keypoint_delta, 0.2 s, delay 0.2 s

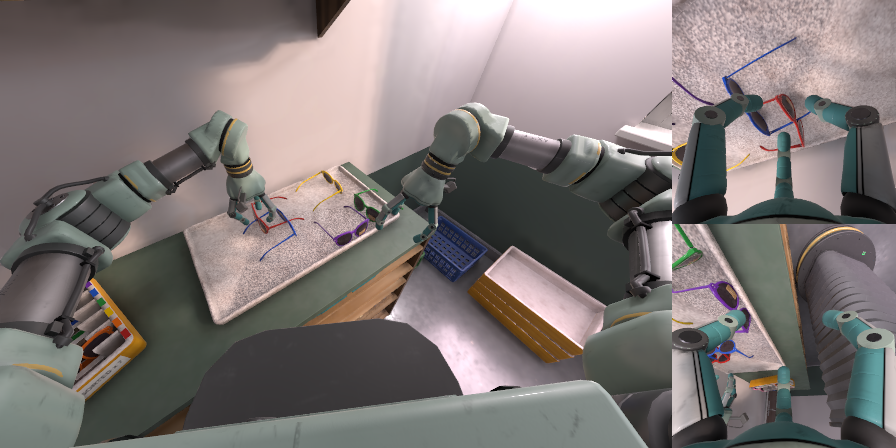R 155 420 365, -32 94 -13, -10 -17 -98, 96, tips 0 -56 147, 48 28 147, -48 28 147. L -224 468 439, 1 100 -1, -77 0 -64, 55, tips 0 35 146, 31 -18 147, -30 -17 146. Base. Camera 598, 0 76 65, 100 0 0

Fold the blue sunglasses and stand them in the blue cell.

R501500500500501504499499495t500500500i500500500m500500500 L581499538488500506506501497t500501500i500500500m500500500 B500500500
